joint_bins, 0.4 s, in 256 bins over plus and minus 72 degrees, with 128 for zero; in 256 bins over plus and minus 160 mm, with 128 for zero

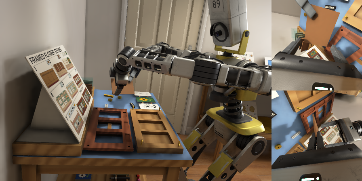R joints 117 78 -116 129 -95 32 -109, 451 -187 160, 59 56 -58, 2 71 71, 4. L joints 96 4 -94 56 -51 57 -139, 533 -142 158, -2 -71 -71, 2 71 -71, 98. Torso joints 286. Base. Camera 783 739 403, -36 -89 -28, -93 34 10

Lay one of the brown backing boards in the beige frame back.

128 128 128 128 128 128 128 0 127 126 128 126 127 127 128 215 128 128 128 128
